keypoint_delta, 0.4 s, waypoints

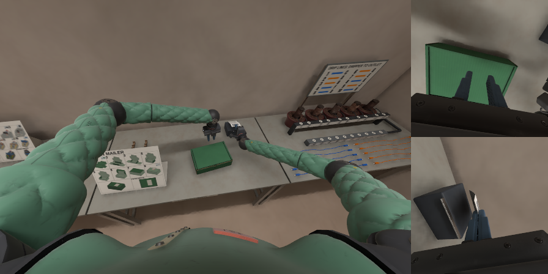R 246 801 773, -13 17 98, -2 -98 17, 0. L 39 758 611, 0 100 1, 95 0 30, 30. Base. Head 0 50. Camera 937, 0 77 64, 100 0 0

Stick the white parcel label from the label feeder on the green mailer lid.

R493468366484498498484498498 L501499499 B500500500 E500500
